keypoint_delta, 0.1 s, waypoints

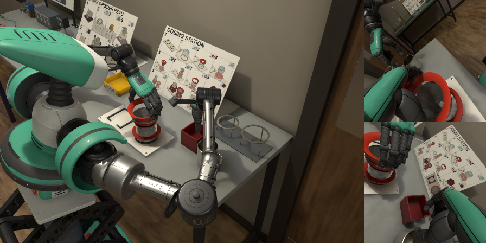R 50 800 942, -1 100 -1, -9 1 100, 25, tips 15 19 125, 15 75 125, 6 43 74, -10 40 66, -22 39 60. L -150 810 1042, 3 100 -2, -70 4 71, 96, tips 16 19 119, 21 -114 120, 4 -110 123, -12 -110 120, -28 -105 102. Base. Camera 957, 0 64 77, 100 0 0

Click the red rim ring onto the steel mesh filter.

R500499499501501498499500506t500500500i500500500m500499500r501499499l500500500 L501500501t497494502i499510504m500505501r501504501l500500500 B500500500
